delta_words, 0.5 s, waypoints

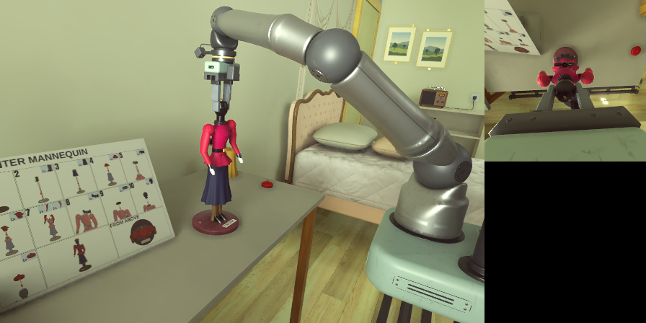R -53 116 913, 0 100 -1, 51 0 86, 40. Base. Camera 487, 2 29 96, 100 -7 0

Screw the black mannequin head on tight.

R up 1 near 1 cw 5 close 3 B500501500
